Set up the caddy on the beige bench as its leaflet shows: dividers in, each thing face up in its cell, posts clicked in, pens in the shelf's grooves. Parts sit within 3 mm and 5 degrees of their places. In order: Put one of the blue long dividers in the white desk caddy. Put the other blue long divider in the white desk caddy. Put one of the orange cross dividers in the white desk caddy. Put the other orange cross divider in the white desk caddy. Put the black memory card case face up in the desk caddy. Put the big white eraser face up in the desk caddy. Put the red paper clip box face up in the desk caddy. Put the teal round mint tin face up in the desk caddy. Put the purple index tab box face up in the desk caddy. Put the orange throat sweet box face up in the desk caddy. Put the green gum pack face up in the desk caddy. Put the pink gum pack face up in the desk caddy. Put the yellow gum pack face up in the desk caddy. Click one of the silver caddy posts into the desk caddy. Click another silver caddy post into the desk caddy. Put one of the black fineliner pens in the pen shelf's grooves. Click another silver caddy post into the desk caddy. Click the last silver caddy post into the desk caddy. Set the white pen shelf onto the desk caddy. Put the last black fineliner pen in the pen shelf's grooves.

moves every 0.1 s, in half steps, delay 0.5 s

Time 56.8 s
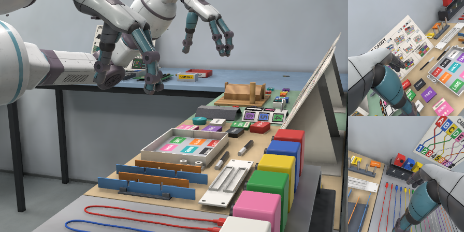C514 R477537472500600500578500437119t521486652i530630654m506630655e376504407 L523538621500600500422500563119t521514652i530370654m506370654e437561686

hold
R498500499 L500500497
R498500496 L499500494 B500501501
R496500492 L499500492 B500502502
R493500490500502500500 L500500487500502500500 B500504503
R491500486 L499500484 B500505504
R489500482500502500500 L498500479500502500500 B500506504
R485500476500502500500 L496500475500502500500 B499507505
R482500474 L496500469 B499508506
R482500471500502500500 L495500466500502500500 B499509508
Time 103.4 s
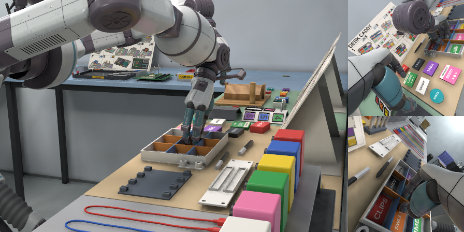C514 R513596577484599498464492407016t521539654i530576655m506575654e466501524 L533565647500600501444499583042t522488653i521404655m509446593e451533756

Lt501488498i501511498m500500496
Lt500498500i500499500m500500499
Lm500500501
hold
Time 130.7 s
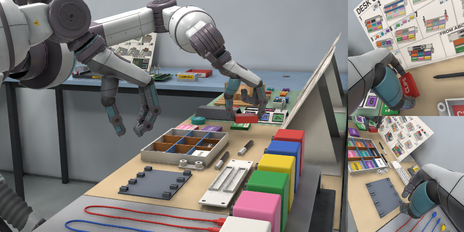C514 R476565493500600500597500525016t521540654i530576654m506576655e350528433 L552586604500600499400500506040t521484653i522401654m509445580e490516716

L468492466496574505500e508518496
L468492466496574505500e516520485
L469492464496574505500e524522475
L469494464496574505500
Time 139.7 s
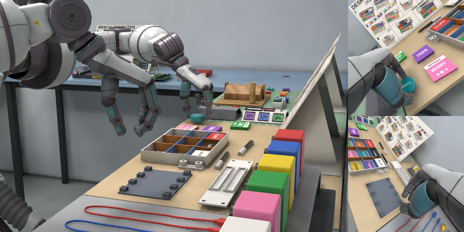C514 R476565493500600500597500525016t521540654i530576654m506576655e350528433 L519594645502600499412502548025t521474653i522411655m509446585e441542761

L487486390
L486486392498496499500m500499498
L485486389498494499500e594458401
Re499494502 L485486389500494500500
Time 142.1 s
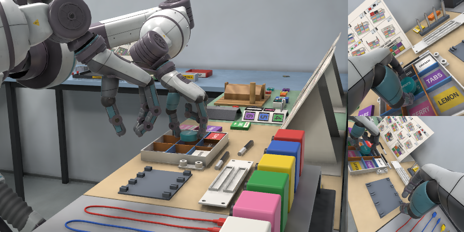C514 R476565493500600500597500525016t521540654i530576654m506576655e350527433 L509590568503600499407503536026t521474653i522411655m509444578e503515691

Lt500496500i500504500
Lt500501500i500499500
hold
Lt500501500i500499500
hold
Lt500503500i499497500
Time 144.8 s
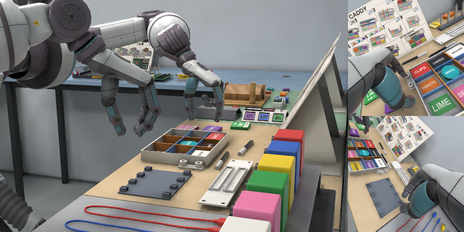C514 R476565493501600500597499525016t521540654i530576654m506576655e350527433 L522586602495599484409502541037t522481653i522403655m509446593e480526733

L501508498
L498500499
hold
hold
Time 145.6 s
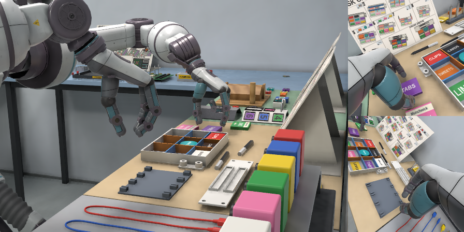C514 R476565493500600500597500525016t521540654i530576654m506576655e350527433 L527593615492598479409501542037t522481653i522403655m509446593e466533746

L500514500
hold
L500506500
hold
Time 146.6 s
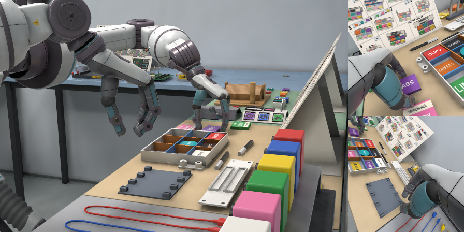C514 R476565493500600500597500525016t521540654i530576654m506576655e350527433 L527598615491598480409501542036t522481653i522403655m509446593e466534746

Rt501473495i496521495m501499468 Lt499500501
Rm501500485
Ri499506498m500499493
Rm500500497 Lt499500500
Rm500500498
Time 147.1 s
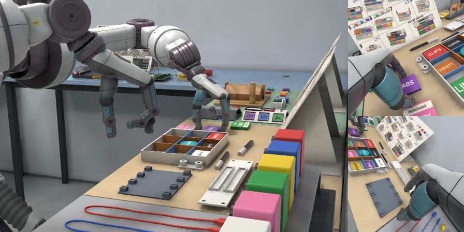C514 R476565493500600500597500525049t521513657i526609658m507556627e350527433 L527598615491598480409501542036t522481653i522403655m509446593e466534746

R504502498500502500500t500508502i500498501 Lt500497500i500503500
R515502496502510501500t500511502i500494502 Lt500495500i500505500
R530504493502518501500t500514501i500491501 Li500505500
R552506487504532501500t500513500i500490501 Lt500494500i500506500
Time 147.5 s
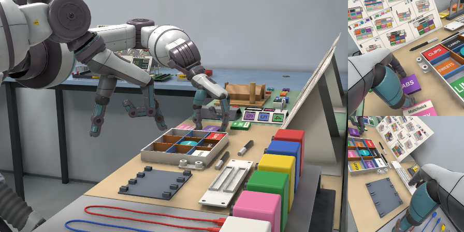C514 R476565493500600500597500525084t522487652i522629653m508555595e350527433 L527598615491598480409501542036t521481654i522403655m509446593e467534746

R572508481504544501500t500510500i500490500 Li501506500
R592510477506558499500t500504500i500491500 Lt500494499i501506500
R605510473506566499500t500505500i500495500e592466511 Lt500494499i501506500
R612510471507570498500i500495500e606466519 Lt500495499i500504499
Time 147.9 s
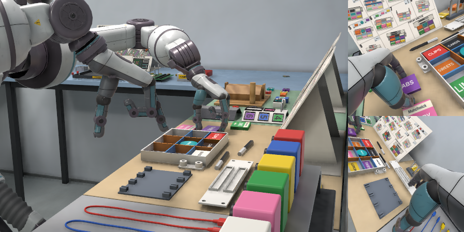C514 R477565492500600501598500521075t522494653i522626654m508555593e351527433 L527598615491598480409501542034t521480654i522406655m509446593e467534746

R613508472505572496500t499500500i499500500e608466523 L502502501t501490498i501508498m500500497
R613510472505572494500t500504500i500495500m500500499e617476530 L500492500t501484498i502513497m500501496
R613510472503572492500t500501500i500498500m500500501e618478536 L500474497t501484497i502514497
R612512471500572493500t500502500m500499500e622480544 L497450490m500500496
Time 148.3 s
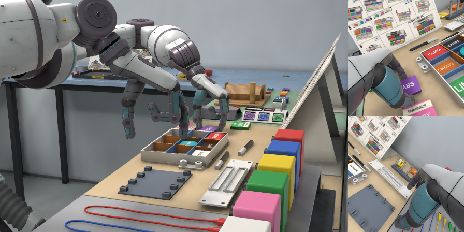C514 R492567488500600505599500488058t522505653i522612655m508555593e362524433 L527598615491598480409500542029t521478654i522412655m509446593e467534746

R609512471500572493500t500499500m500500501e625480553 L490440473m500500496
R609510474502572491500i500499500e626484562 L478452439497498500500i502515497m500500496
R610510472502572491500e629490571 L467476408496498502500m500500496
R612512474499572492500 L461488391496498502500e574474428
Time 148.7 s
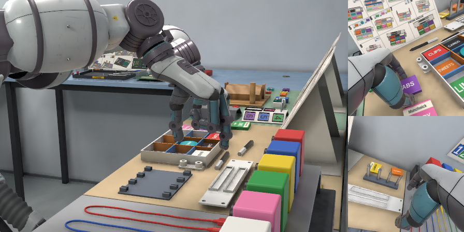C514 R515569482505599509582501442053t522509653i521609655m508555592e384518437 L527597615491598480409501542027t522476653i523413655m509447590e466534746

R609520474496572492500 L460488390497496500500m500500496e576478422
R602536476496566492500 L458490392497496500500
R587558480496558492500 L457488393497496500500
R560576487496540495500 L457488391496496502500m500499498e569474401
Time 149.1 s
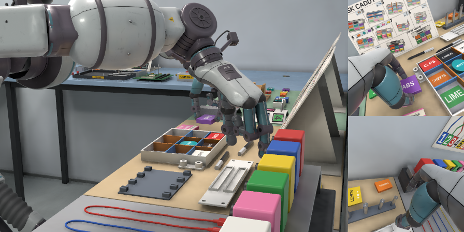C514 R537571476514599508544501410052t522509653i522608655m508554593e408514447 L524588607491597478409501541026t522476653i523413655m509447585e469531743

R533584492495522496500 L458488389e565478399
R514568495497510498500 L457490391497498500500e561482388
R504544498 L457490393496496499500m500498499e554480388
R500522500 L462502404e546490395
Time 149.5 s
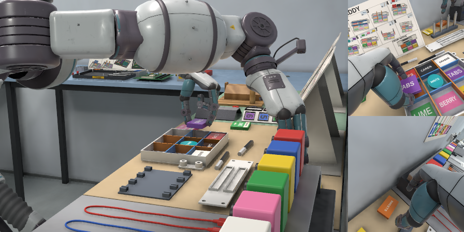C514 R558576471520598500498500400052t522509653i522607655m508554593e434516464 L516585585491597476408501539026t522476653i523413655m509447581e484525727

L471512421497498500500
L482526454497498500500
L492532484
R499500502 L498520499
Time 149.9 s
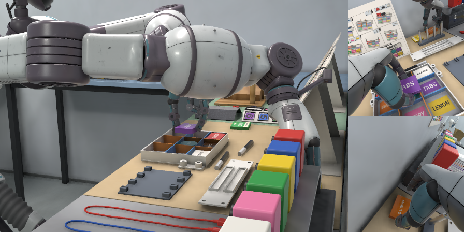C514 R565591469521598495483499402052t522509653i522607655m508554593e446525473 L507583563491596475407501537027t522476653i523413655m509446579e498520706

hold
hold
hold
R503506502 L504506501498498499500
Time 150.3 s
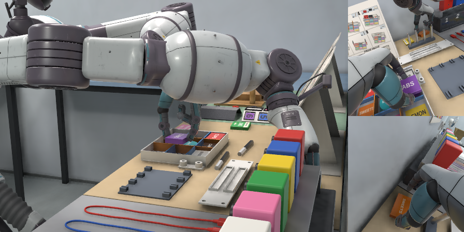C514 R565592469521598495483499401052t522509653i522607655m508554593e446527474 L502587550491596473406501535027t522476653i523413655m509444579e505519687

R506514505 L507512500496496499500
R505522506 L506516502496496499500
R502524504498500499500 L503516502
R499522502 L503510502
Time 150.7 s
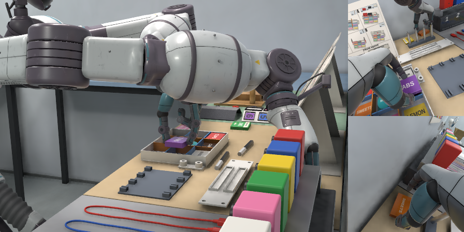C514 R565592469522598495483499401052t522509653i522607655m508554593e446527473 L502588550491596472406501535027t522476653i523413655m509444579e505520687

R498516499 L502506504
hold
hold
hold
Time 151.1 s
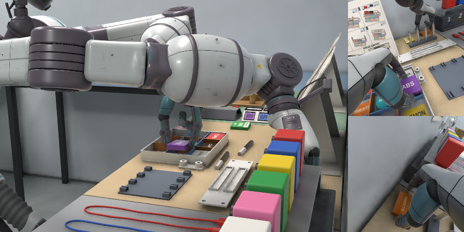C514 R566595470522598495483498401052t522509653i522607655m508554593e447528474 L503590550492595470406503533027t522476653i523413655m509444579e506522687

hold
Rt500501500i500499500 Lt500489499i501511498
Rt500505500i500495500 Lt500496500i500504500
Lt500501500i500499500
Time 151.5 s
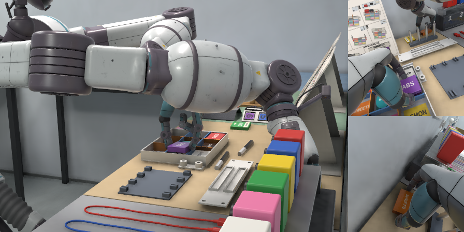C514 R566598470522597494483498401052t522509653i522607655m508554593e447530474 L503592551492595470406503533027t522476653i523413655m509444579e505523688

Ri500495500
Rt500504500i500495500 Lt500501500
Rt500504500i500495500 Lt500501500i500499500
Rt500499500i500499500 Lt500503500i500497500
Rt500504500i501495500m500500498 Lt500505500i499493500m500501504
Rt500510499i501490499m500499496 Lm500502508
Rt500515499i501486499 Lt500501500i499497500m500502509
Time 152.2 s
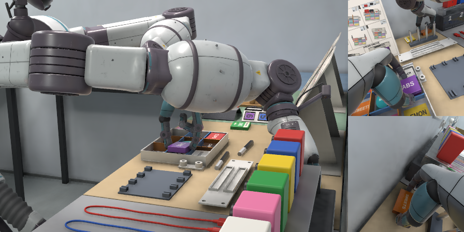C514 R566598470522597494483498401045t522513653i522602655m508554593e447530474 L503592551492595470406503533030t522478653i522411655m509444579e505523688

Rm500500496 L500498500t500498500m500501509
R500490500t501516499i502485499m500500496 L500484500m500500506
R500474500m500500496 L502468507m500499504e493484512
R500450500i502485498m500500496e498470503 L509454532503506500500m500499502e479480542
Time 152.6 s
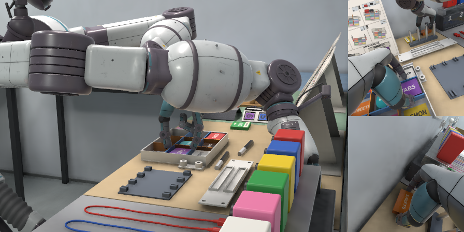C514 R566598470522597494483498401044t522513653i522600655m508555593e447530474 L503592551492595470406503533034t522480653i522408655m509444579e505523688

R499432502m500500496e496460502 L517452560507512498500e468478576
R500408507500498500500e493452502 L529456589507516498500m500500501e452486601
R495398514500492500500m500500496e485450496 L532466604510518497500e442492614
R485406534500474500500e467450478 L535470611510520497500e435502614
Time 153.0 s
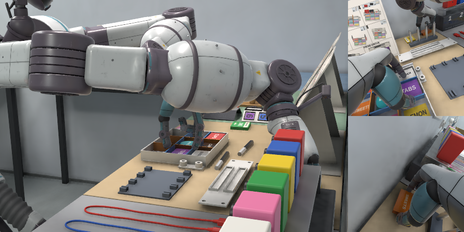C514 R566598470522597494483498401041t521515653i521599655m508554588e447530474 L503591550492595470406503533035t522481653i521405655m509446590e505522688

R474428558500456500500e449456457 L533470610511522498500e430506610
R464460575501442498500m500501498e438472446 L532470608510522497500e429510602
R460484587501434498500e434488441 L532472608510520497500e428514593
R459500592501430498500e436500442 L534472608510520497500e429520585
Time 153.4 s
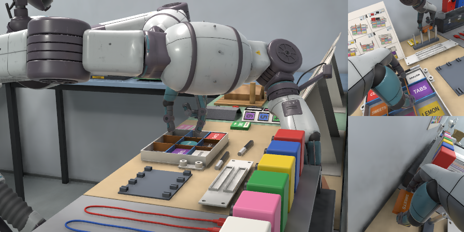C514 R566585470522597494483498401041t521515653i522598655m508554583e446523474 L506582561492596474408503540035t522480653i521405655m509445592e500519701

R459502595503428500500e441504449 L534472608511520496500e431522576
R461502593504428498500e445508454 L533470610511522496500e434520565
R458502593506428499500e450510460 L533472610511522496500e437520558
R458502593506430499500 L533472610511522496500e439526555
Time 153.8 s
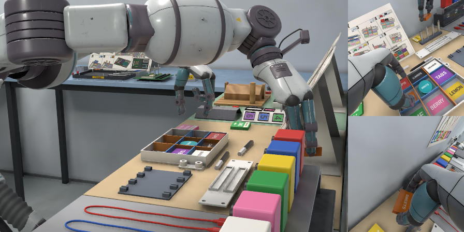C514 R561569481524597500510497401041t522515653i522598655m508554580e438514467 L513576583491598482415502553035t522480653i521405655m509446593e486520724

R461502593506430499500 L533472610511520496500
R462502594506428499500 L533472610509520494500
R462504594504428501500 L533472607509520494500
R462500594506428499500e488518489 L530480600509520494500
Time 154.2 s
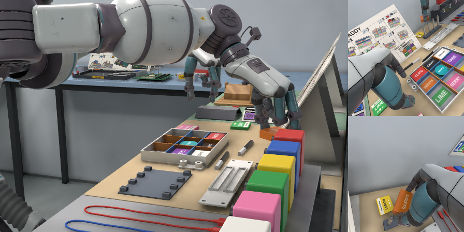C514 R553569500522597511555497417041t522515653i522598655m508555579e426514458 L520570605493599489424502565035t522480653i521405655m509446593e472524740

R464502595506428499500 L527488590508518496500
R464502595506430499500 L519510562507512498500
R464502595504430501500 L510524530
R464502595504430501500e532526517 L504524505
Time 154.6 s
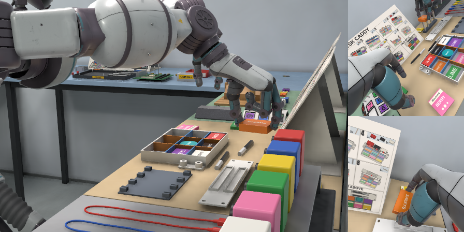C514 R545569519514597521588498452041t522515653i522598655m508555579e419517452 L527564628496600495434501575035t522480653i521405655m509446593e460529750

R465502597506428502500 L501510498e502502501
R464500598506428502500 Le500504500
R463506600505428504500 L499504502500500500500
R465500601503430502500
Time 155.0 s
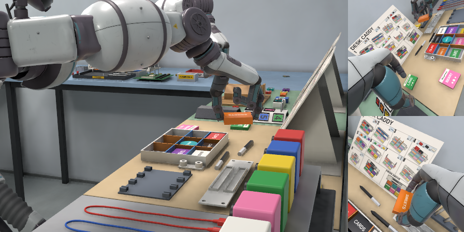C514 R537569539502596526600498500041t522515653i522598655m508555579e419520451 L533562646499600500444500583035t522480653i521405655m509446593e452533755

R462506601502430504500e573538559
R461522599502432504500e572542564
R467540590502436504500e570546567
R475566566502454504500e552554554
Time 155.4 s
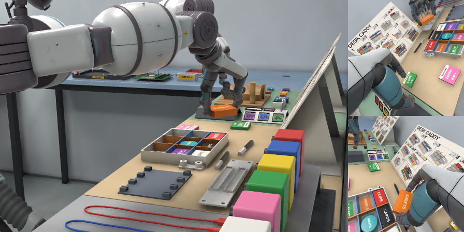C514 R529569558488596526588498547041t522515653i522598655m508555579e427527455 L533565646499600501444498583035t522480653i521405655m509446593e452534755

R487576540502472504500e531552536
R492570517e510542513
R495550506502496501500t502515499i501486499m500501500e505528506
R500524500
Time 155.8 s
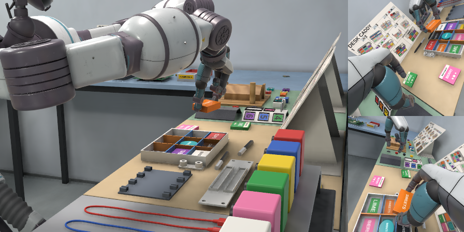C514 R521570577477596518557498582041t522515653i522598655m508555579e440534466 L533565647499600501444499583035t522480653i521405655m509446593e452534755

hold
R500502500
hold
hold
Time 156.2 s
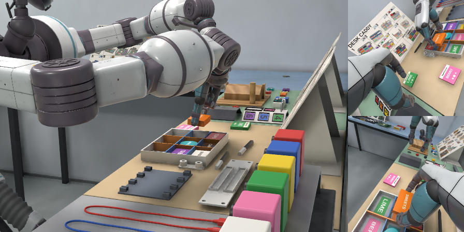C514 R517584587471595512536499593041t522515653i522598655m508555579e448544474 L533565647499600501444499583035t522480653i521405655m509446593e452534755

R497508498502498504500
R494516498502496507500
R496520499502498507500
R498516499
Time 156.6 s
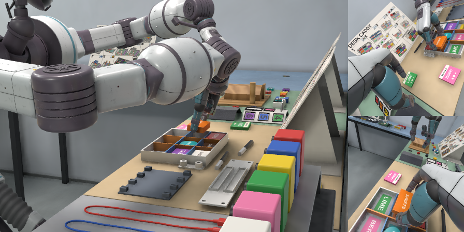C514 R517587587471595513536498593042t522515654i521599655m508556579e448545474 L533565647499600501444499583035t522480653i521405655m509446593e452534755

R501512498500500503500
R501510498
R503506500
hold
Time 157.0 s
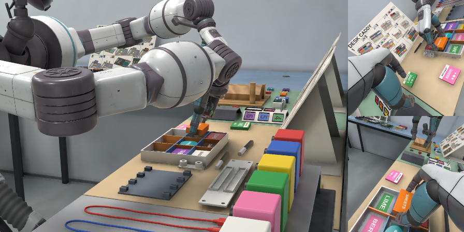C514 R516589586468594513534498594042t522515654i521599655m508556579e448547474 L533565647499600501444499583035t522480653i521405655m509446593e452534755

hold
hold
Rt500508499i501492499 L506506495500494500500t500503500i500496500
Rt499500500i500499500 L514514488500488500500t500505500i500494500
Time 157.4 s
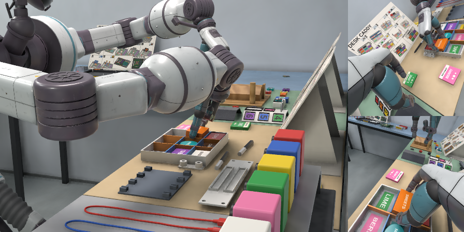C514 R516591586467593514534498594042t522515654i521599655m508556579e448549474 L533565647499600501444499583035t522480653i521405655m509446593e452534755

Rt500499500i500501500 L526528479500476500500t500505500
L534538471500466497500
Rt501500500i500501500 L546550462500456497500
Rt500499500i500501500 L553558455498448496500
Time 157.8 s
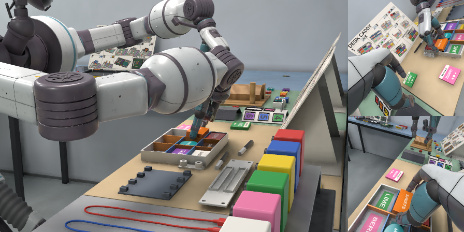C514 R516592586467593514534498594042t523515654i521599655m508556579e448550475 L533565647499600501444499583035t522480653i521405655m509446593e452534755

Rt500495500i500505500m500500501 L559564451500444497500
Ri500506500m500499506 L557564453499444494500
Rt499497500i500504500m500498509 L547562460499454494500
R500498500t499500500m500498509e500502500 L533562472501466496500e543504465
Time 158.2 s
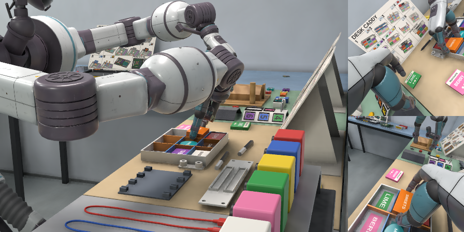C514 R516592586467593514534498594045t522513654i521601655m508556579e448549475 L539571642499600501429499571042t521485653i521399655m509446593e455533753

R498484499m500500507e498486496 L518552486
R496468495498502499500m500500505 L506540495500494497500
R486454469498510496500 L502520501
R471452441498518493500m500500502
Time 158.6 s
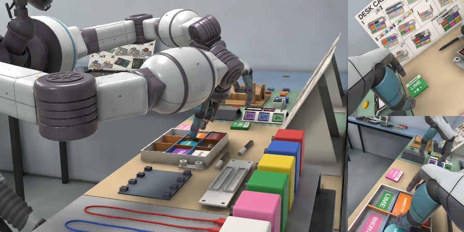C514 R517592586467593514534498594051t522509654i521606655m508555582e448549475 L550583633500600500408500540043t521485653i521399655m509446593e466529745

R460456410496524492500e418464416
R455464397494528491500e399462407
R452470390494532491500e388464409
R451472391494532491500e383474416 L499502502
